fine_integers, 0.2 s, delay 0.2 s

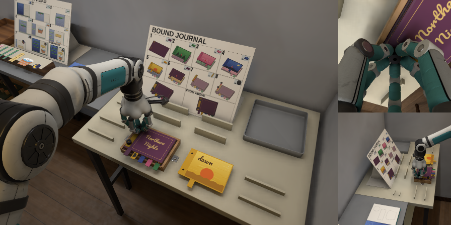R 594 401 53, 0 0 -100, -100 0 0, 17, tips 0 -17 146, 16 -6 146, 10 13 146, -9 13 146, -15 -4 146. Base. Camera 346 -121 703, 41 56 -72, 78 -62 -3
59415,40119,5254,-22224,22190,16,1678,0,-1658,14597,1582,-566,14613,985,1320,14615,-913,1328,14648,-1512,-421,14602,0,0,0

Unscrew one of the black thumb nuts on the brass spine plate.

59396,40120,5226,-11185,29359,0,2458,0,-2066,14593,1951,-662,14609,1186,1571,14616,-1169,1692,14636,-1982,-623,14599,-2,-9,-3
